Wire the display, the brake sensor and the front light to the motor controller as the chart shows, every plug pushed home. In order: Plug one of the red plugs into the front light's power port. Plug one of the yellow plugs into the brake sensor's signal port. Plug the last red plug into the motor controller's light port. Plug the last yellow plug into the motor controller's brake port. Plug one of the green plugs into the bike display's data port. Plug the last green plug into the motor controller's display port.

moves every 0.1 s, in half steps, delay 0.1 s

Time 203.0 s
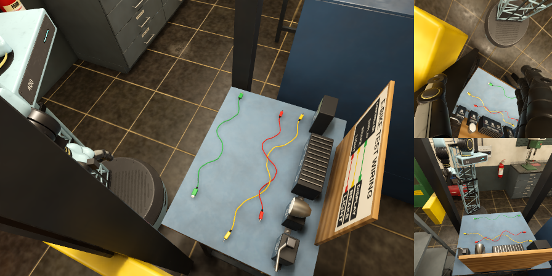C560 R414664307500600500490500599152t500408676i530590678m500590678r470590678e380485321

hold
Ri500503499r500503499
Ri500513494r500513494
Ri500520490r500520490
Ri500528483r500528483
Ri500521485r500521485
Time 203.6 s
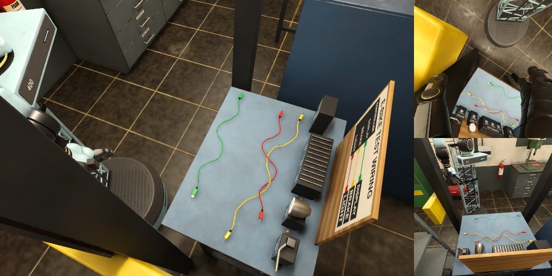C560 R414664307500600500490500599152t500408676i530611668m500590678r470611668e380485321

Ri500511491r500511491
Ri500505496r500505496
hold
Ri500507494r500507494
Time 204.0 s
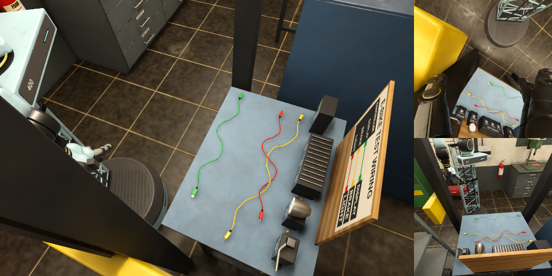C560 R414664307500600500490500599152t500407676i530620661m500590678r470620661e380485321

R499502506498502502500t500504500m500497500
R501506516498506502500t500507500m500493500
R503512528497512505500t500510500m500490500
R502516534493516507500t500510499m500490499e559504539
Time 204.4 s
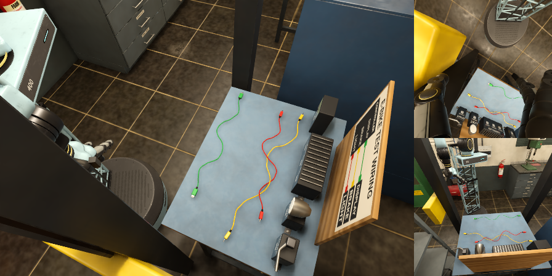C560 R414666310498600499495501600145t500414676i530625657m500583679r470625657e386486324

R503518540491516508500t500510499m500490499e564506544
R503518540493516507500t500508500m500490500
R502518538493516507500t500507500m500490500
R504518534493516507500t500506500m500489500e559512549
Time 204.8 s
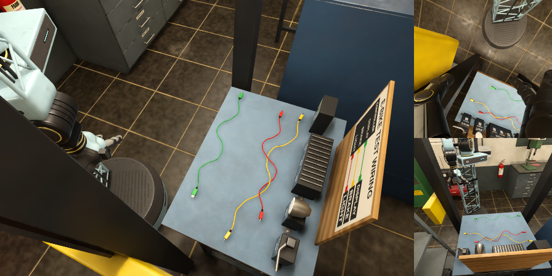C560 R414670319491599494509507599119t500426676i530625657m500568678r470625657e399488334

R506518535493514507500t500507500m500489500e557514547
R506518534493514505500t500507500m500489500
R507520531492514503500t500508499m500489500
R509522531492512503500t500508500m500489500
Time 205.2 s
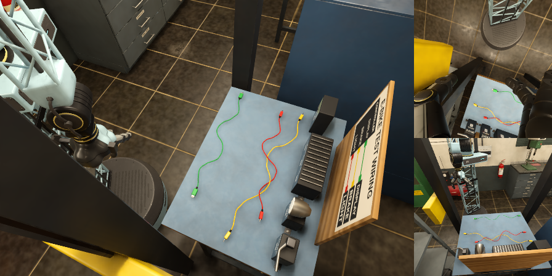C560 R415674325488599490518512598100t500433676i530625657m500556678r470625657e412491345

R511524529490512504500t500509499m500488497
R513528528490512502500t500509500m500488492
R519532529490514500500t500509500m500489487
R525536526489514498500t500509500m500490485
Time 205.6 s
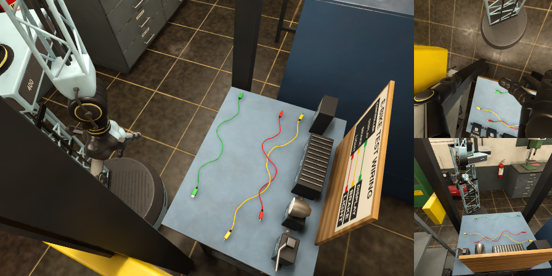C560 R418680331485598485527519594075t500442676i530625657m500540670r470625657e425498360

R530544523491512495500t500509500m500490490
R534550521490510491500t500510495m500490495
R535554516490510488500t500511490m500496499
R539554514489508484500t500511486m500496500
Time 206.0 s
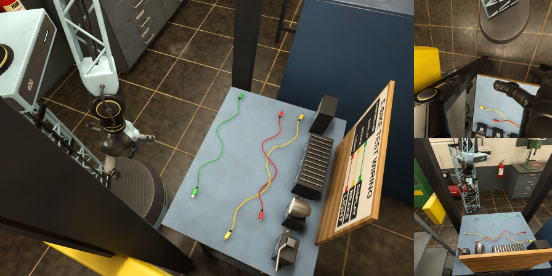C560 R426690335489597479537523590051t500455672i530625657m500529660r470625657e440511377

R540556509490508479500t500510486m500497500
R541558505492506477500t500510491
R540560499496504474500t500508496
R540560497497502472500t500502502
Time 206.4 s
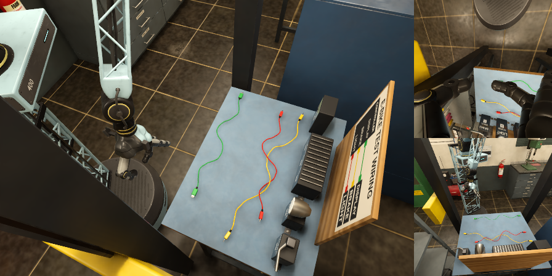C560 R435703336503597475545521586036t500467657i530625657m500526660r470625657e451529394

R539558491499500472500t500499503i500498502m500492496r500498502
R540558487501498471500t500495501i500500499m500501500r500500499
R539558481505496471500t500500499m500502501
R537558478505496471500t500504498i500501499r500501499
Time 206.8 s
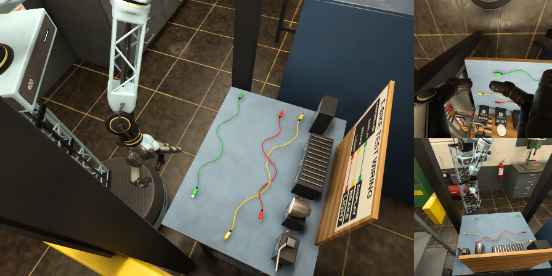C560 R444715334522594475549511587036t500466659i530622660m500525659r470622660e459549397

R532554474508494472500t500502499i500502498m500494498r500502498
R532552472508492474500t500504499i500505496m500501500r500505496
R530550471508492474500m500501500
R526546471508494476500t500503500
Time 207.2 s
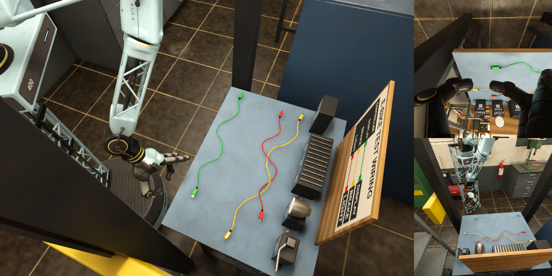C560 R452727328540590481546498589032t500469658i530624658m500525659r470624658e465567387

R517532479505494483500i500501499r500501499
R510520486504496489500
hold
hold
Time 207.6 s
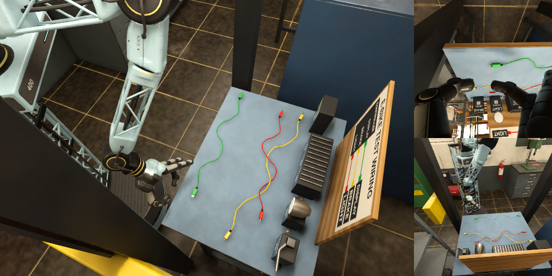C560 R455732325548587485543492590032t500471658i530625657m500526660r470625657e467575379

R500500498
hold
hold
hold
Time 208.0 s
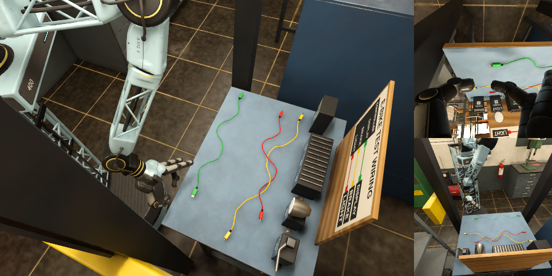C560 R455732325548587485543491590031t500471658i530625657m500526660r470625657e467575379

B503500505
B509500516
B518500532
R503502504 B526501546
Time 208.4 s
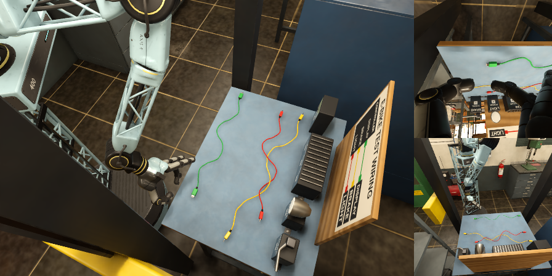C560 R463732333549586489537491592031t500471658i530625657m500526660r470625657e471575385

R503502506 B532502558
B535502563
B536502563
B535502562
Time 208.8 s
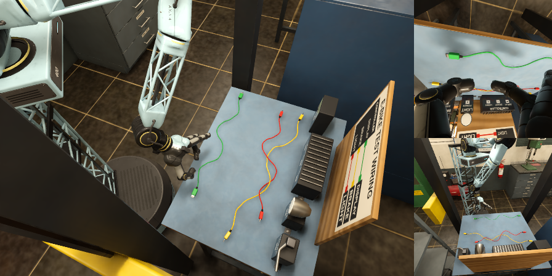C560 R481732359550587497522491597031t500471658i530625657m500526660r470625657e481575414

B531502555
B525501543
R498498498 B517501529
B508500514
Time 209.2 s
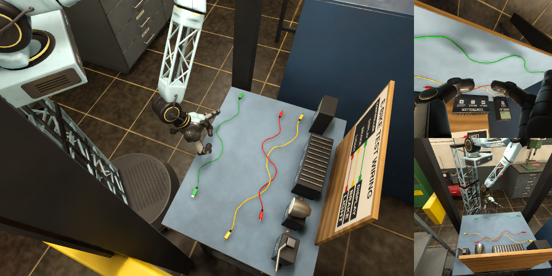C560 R494732383550587503508492599031t500471658i530625657m500526660r470625657e485575436

R499498494 B506500497
B512500481
B521500468
R504504501 B530499455
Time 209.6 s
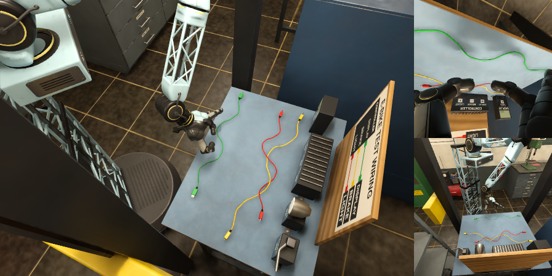C560 R497732378550586501513492599031t500471658i530625657m500526660r470625657e492575433

B537498444
R499500496 B542498437
B546497433
B548497430
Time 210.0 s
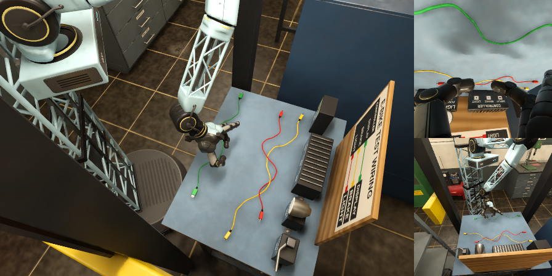C560 R512732355549587490533492594031t500471658i530625657m500526660r470625657e515575413

B548497431
B545497435
B541498441
B535498450
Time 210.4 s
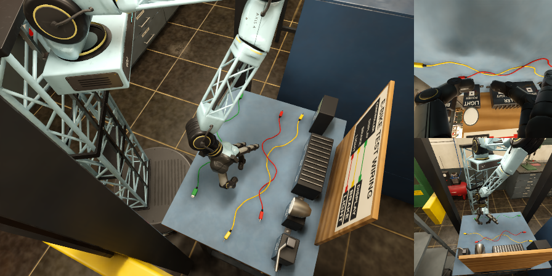C560 R520732336547587483548491587031t500471658i530625657m500526660r470625657e536575389

B527499460
B518499474
R498498502 B509500488
R499498504
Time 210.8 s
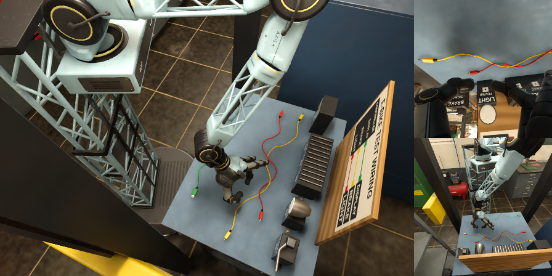C560 R523732325545587479556491583031t500471658i530625657m500526660r470625657e543575377

hold
hold
hold
R510508486500500502500t500497500m500503501
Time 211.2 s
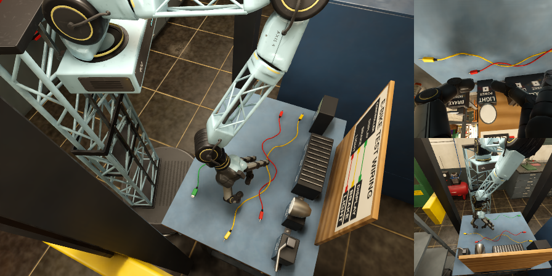C560 R523732326545587479556491583031t500471658i530625657m500526660r470625657e543575377

R520518472499500504500t500495500m500506501
R531532458499500506500m500505500
R540540449499498506500
R545540442499498504500
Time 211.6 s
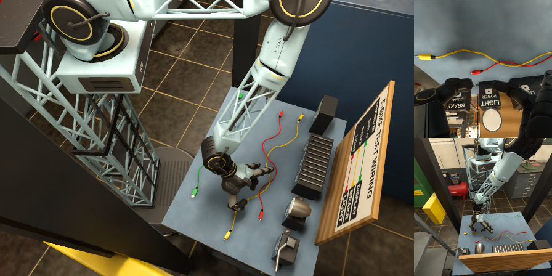C560 R529738318542588478555494583041t500467658i530625657m500531660r470625657e543578374

R543540440498496502500
R543542440500496498500
R543540442501494494500
R534540452501494494500
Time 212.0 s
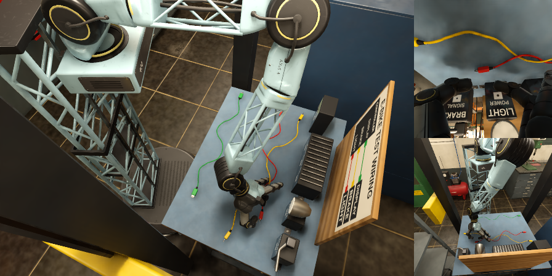C560 R540748304545587480552493585042t500467658i530625657m500531660r470625657e541585364

R526536463501496494500
R515534479501498496500
R505528493
R500524500
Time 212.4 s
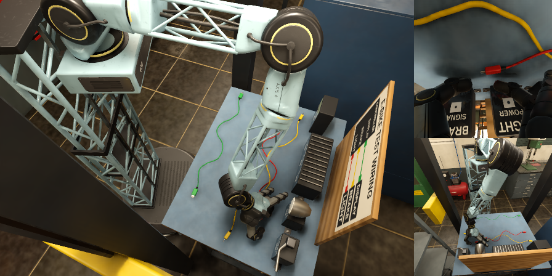C560 R543755300547587482550491586042t500467658i530625657m500531660r470625657e540593358

R500516502
hold
R498506502
hold
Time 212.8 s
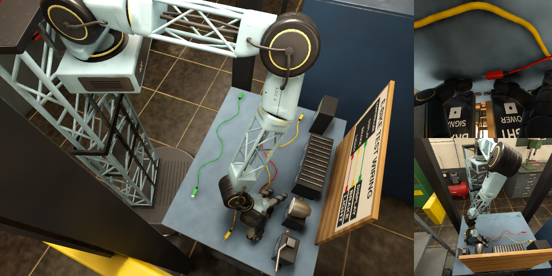C560 R543756300547586481550492586041t500467657i530625657m500531660r470625657e540594359

hold
R494502503502506500500
R487498506502514498500
R474496513502528498500
R461498521500544500500t500499501
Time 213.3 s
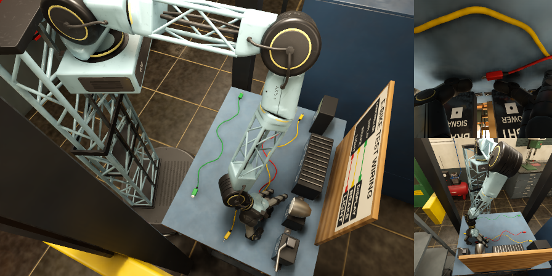C560 R540756301545586477559491580042t500467658i530625657m500531660r470625657e540594360

R457498523500552500500
R459500523500554500500
R463500520500554500500
R467500522500554502500t500501499
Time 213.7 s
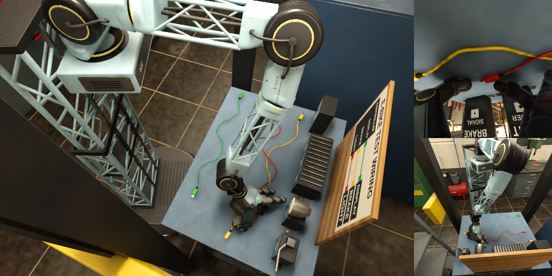C560 R532756304535586463583490555042t500466658i530625657m500531660r470625657e542591367

R469500523498554502500
R475500522498554502500
R477500520500554502500
R479500520500554502500
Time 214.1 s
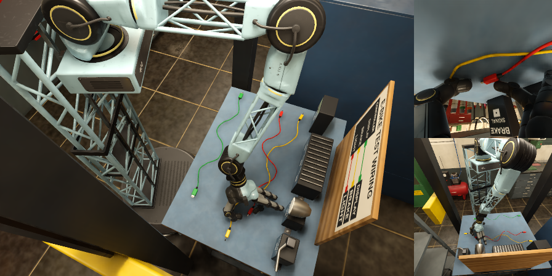C560 R524756309515586452599491513042t500467658i530625657m500531660r470625657e544589376

R479500520498554502500
R481498521498550502500
R492498515500534500500
R505500505500518500500
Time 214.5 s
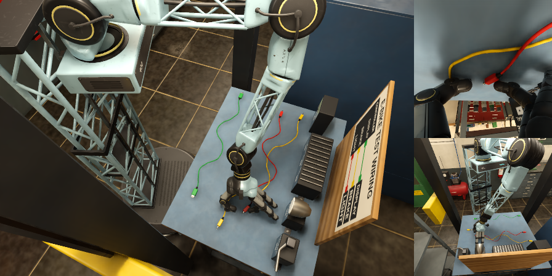C560 R520756313498586450598491481042t500467658i530625657m500531660r470625657e545589386

R512500498
R516500497
hold
hold
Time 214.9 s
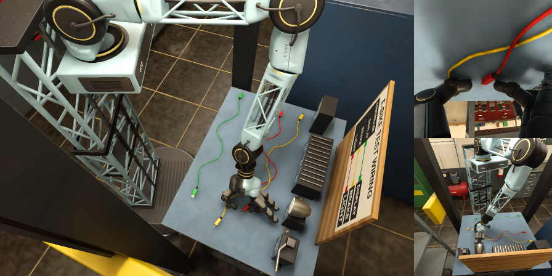C560 R523756313496586450597491477042t500467658i530625657m500531660r470625657e545590389

hold
hold
R505502503500512500500t500502500m500498500
R507504507500526500500t500505500m500495500
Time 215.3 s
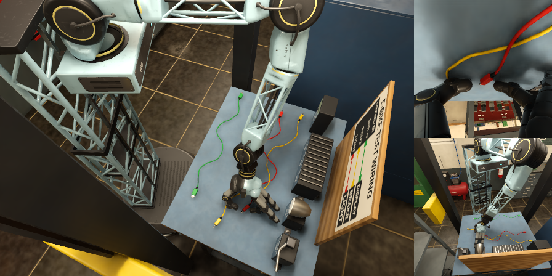C560 R523756313494586450596491473041t500467658i530625657m500531660r470625657e545590390

R508506511500532502500t500505500
R508508513500534502500m500495500
R508506511500526500500t500503501m500495500
R507506507500514498500m500495500
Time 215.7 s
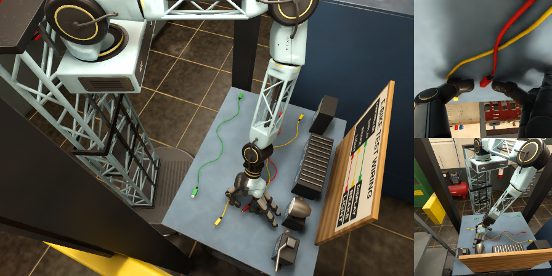C560 R524757315483586453588492453029t500472657i530625657m500525660r470625657e545595403

R502506502500506498500t500502501m500495500
R504506501t500502501m500495500
Rt500503501m500495500
R504506501498500500500t500503501m500495500
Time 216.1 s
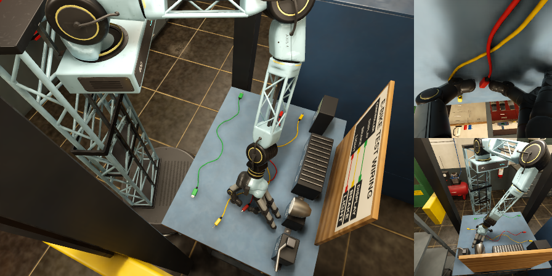C560 R524757315482587454586492450023t500474657i530625657m500520660r470625657e545596403

Rt500503501m500495500
Rt500503501m500495500
Rt500504501m500495500
Rm500495500
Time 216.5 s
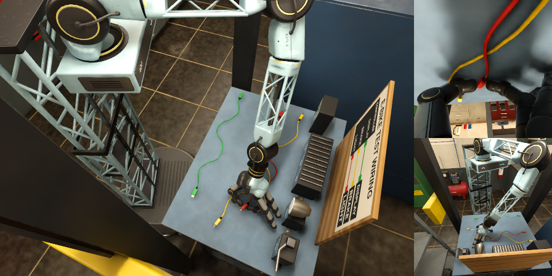C560 R524757316481586453587492450014t500477657i530625657m500514660r470625657e545597405

Rt500499501m500499500
Rt500505498i500497502m500491494r500497502
Rt500511494i500494505m500481487r500494505
Rt500517491i500493506m500475482r500493506
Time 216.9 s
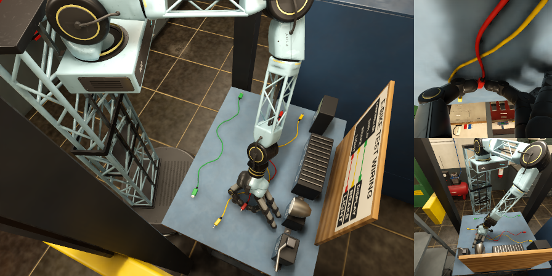C560 R525757316481586453586492450009t500479656i530623658m500511658r470623659e545597405

Ri500492506m500478485r500492506
Rt500517492m500476485r500492506
Ri500492506r500492506
Ri500492506r500492505
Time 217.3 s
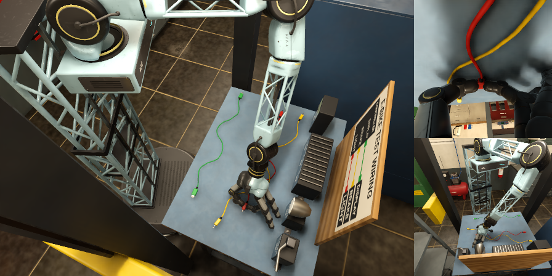C560 R525757315482586453586491450007t500480656i530620660m500510659r470612667e545596405

Rr500492505
Ri500492506m500475483r500492505
Ri500507494r500508494
Ri500512489r500516489
